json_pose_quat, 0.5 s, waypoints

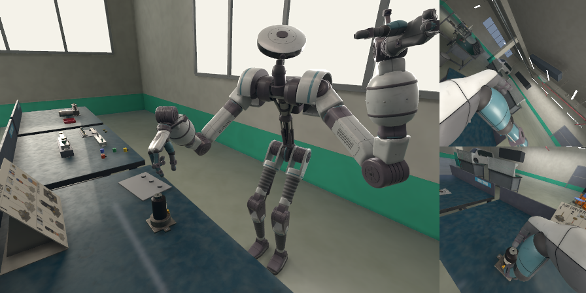R 781 -120 231, -6 32 -94, 98 17 0, 30, tips 21 23 153, 22 93 154, 9 54 92. L 556 523 741, 94 -35 -2, -35 -93 -13, 119, tips 21 14 152, 30 -130 154, 6 -130 154. Base. Camera 1276 626 667, -69 -63 -35, -67 74 0
{"right": {"position": [0.781, -0.120, 0.231], "rotation": [0.127, -0.633, -0.756, -0.108], "gripper": 0.030, "thumb": [0.021, 0.023, 0.153], "index": [0.022, 0.093, 0.154], "middle": [0.009, 0.054, 0.092]}, "left": {"position": [0.556, 0.523, 0.741], "rotation": [0.078, 0.694, -0.172, 0.695], "gripper": 0.119, "thumb": [0.021, 0.014, 0.152], "index": [0.030, -0.130, 0.154], "middle": [0.006, -0.130, 0.154]}, "base": [0.000, 0.000, 0.000]}

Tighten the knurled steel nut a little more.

{"right": {"position": [0.774, -0.121, 0.235], "rotation": [0.145, -0.641, -0.744, -0.120], "index": [0.021, 0.093, 0.155]}, "left": {"position": [0.556, 0.523, 0.742], "rotation": [0.078, 0.696, -0.170, 0.693]}}
